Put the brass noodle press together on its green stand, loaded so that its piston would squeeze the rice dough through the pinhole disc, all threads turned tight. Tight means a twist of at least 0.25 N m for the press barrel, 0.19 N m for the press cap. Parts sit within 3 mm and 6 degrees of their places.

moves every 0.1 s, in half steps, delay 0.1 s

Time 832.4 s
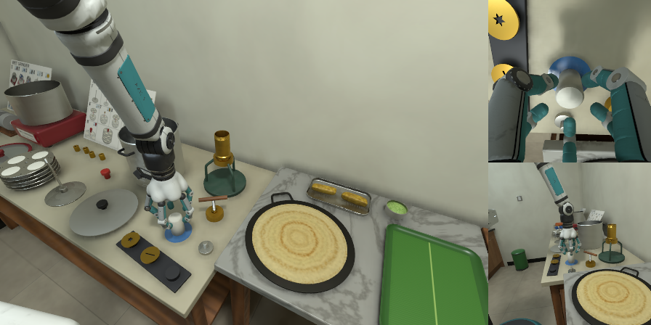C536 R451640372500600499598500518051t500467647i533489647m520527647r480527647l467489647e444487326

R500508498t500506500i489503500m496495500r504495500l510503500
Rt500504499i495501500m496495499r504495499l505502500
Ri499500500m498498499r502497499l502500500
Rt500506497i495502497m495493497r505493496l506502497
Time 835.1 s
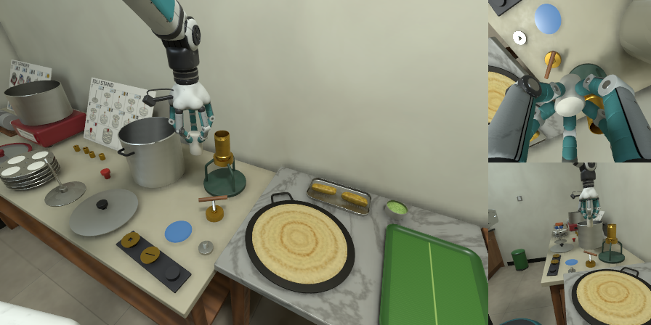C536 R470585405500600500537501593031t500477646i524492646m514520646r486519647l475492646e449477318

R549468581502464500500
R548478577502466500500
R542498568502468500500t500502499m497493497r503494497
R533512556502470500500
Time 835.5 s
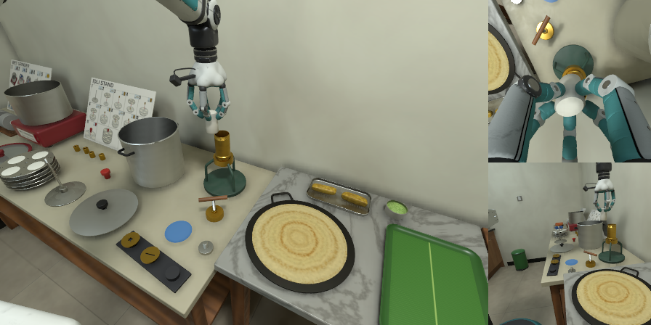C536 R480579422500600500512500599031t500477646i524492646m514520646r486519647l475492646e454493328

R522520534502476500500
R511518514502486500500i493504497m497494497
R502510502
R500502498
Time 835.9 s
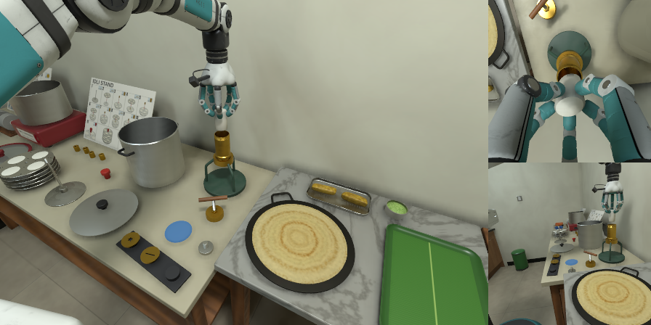C536 R484583429500600500497500600031t500477646i524492646m514519646r486519647l475492646e456501332

hold
Rl508503496
R502498498
R502502498
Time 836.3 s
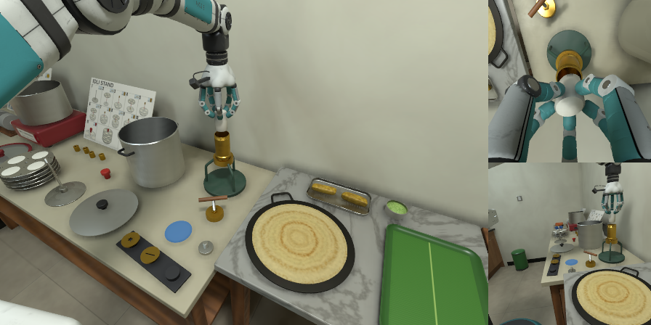C536 R484584429500600500497500600031t500477646i524492646m514519646r486519646l475492646e456501332

R501508496
R501522496
R502532498
R502540498
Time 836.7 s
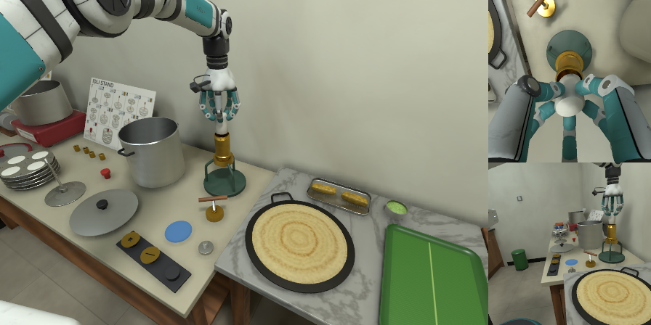C536 R484589429500600500497500600031t500477646i524492646m514519646r486519646l475492646e456503333

R500542498
R499540496
R499534496
R502522498
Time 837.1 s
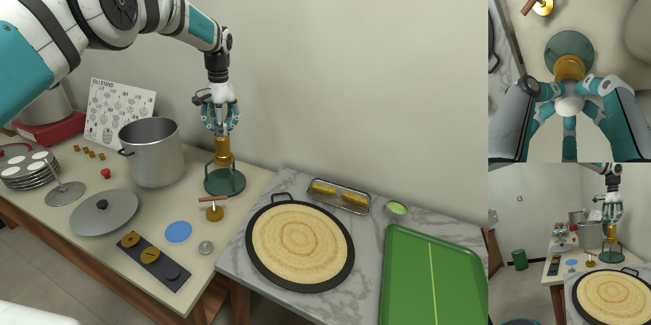C536 R484597429500600500497500600031t500477646i524492646m514519646r486519646l475492646e457506334

R502514498l509503496
R502506498
hold
hold
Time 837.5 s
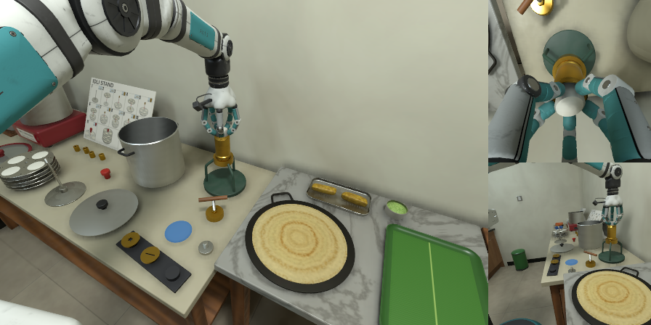C536 R484599429500600500497500600031t500477646i524492646m514519646r486519646l475492646e457507334

Rt500502500i495502498m498497499r502497499l505502498
Rt500501500i499500500m500499500r500499500l501500500
Rt500499500i501500500m500501500r500501500l499500500
Rm501501500r499501500
Rt500499500i501500500l499500500
R499500496500502500500t500498500i501500500m501501500r499501500
Rt500495500i504499500m503504500r497504500l496499500
Rt500492500i507498500m504506500r495506500l494498500
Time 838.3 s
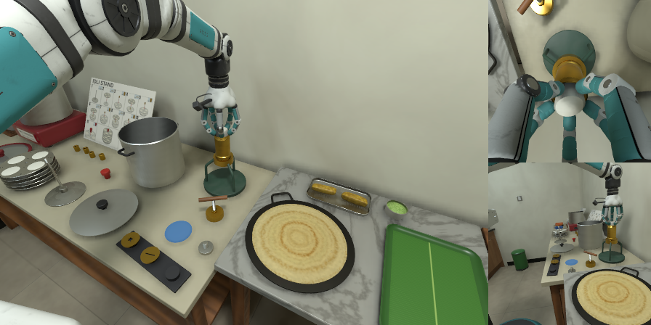C536 R484599429500600500498500600035t500475646i526491646m515521646r485521647l473491647e457507334

Rt500494500m505506500r495507500l495499500
Rt500497500i502500500m503504500r495507500l498500500
Ri499501500m500501500r499502500l501501500
R502494498t500501500r501499500
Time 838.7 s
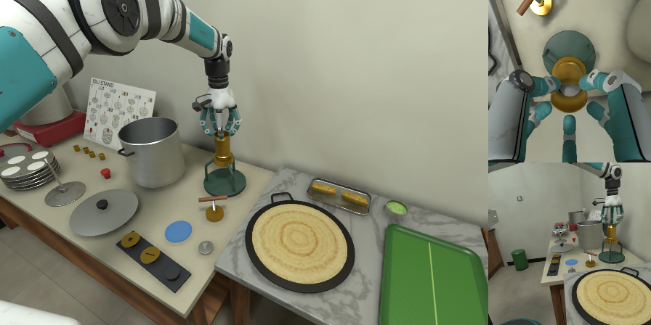C536 R484600429500600500498500600050t500468646i531490646m520526646r480527646l469490647e457507334

R502484498500496500500m499499500
R500470492500490500500
R497460468500482500500
R495458440500474500500
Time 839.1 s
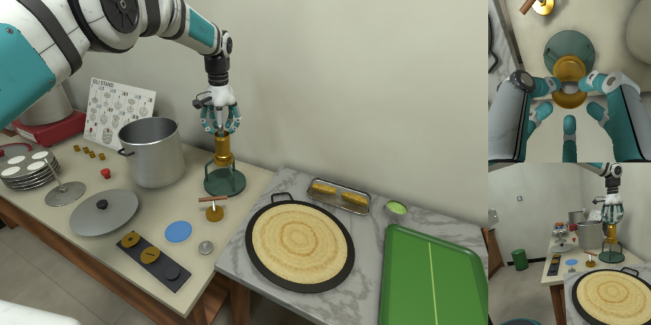C536 R483596428500600500493500600047t500469646i530490646m518526646r481526646l470491647e456502332

R491472414500470500500
R488492400500470500500
R487510394500470500500
R487520394498470500500
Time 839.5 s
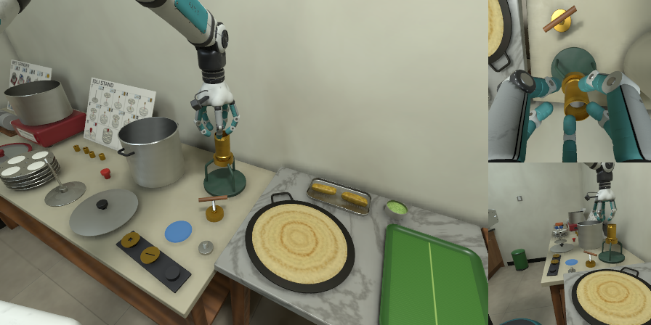C536 R481592410500600501472499596047t500469646i530490646m518526646r482526646l470491647e454482320

R489530396498470500500
R489538398498470500500
R490546400498470500500
R488552402500470500500
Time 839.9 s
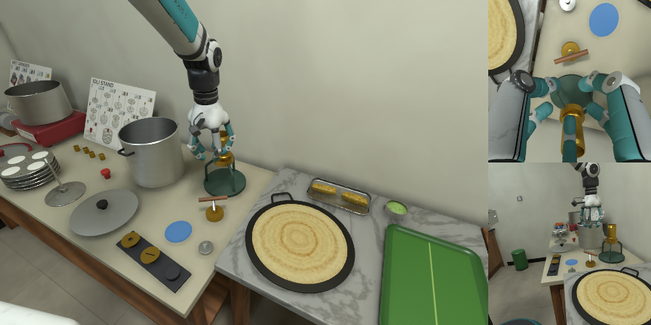C536 R479599388500600500451500587047t500469646i530490646m518525646r482526646l470491647e453472311

R488558408500470500500
R489564414498470500500
R493574422498470500500
R493582430500470500500
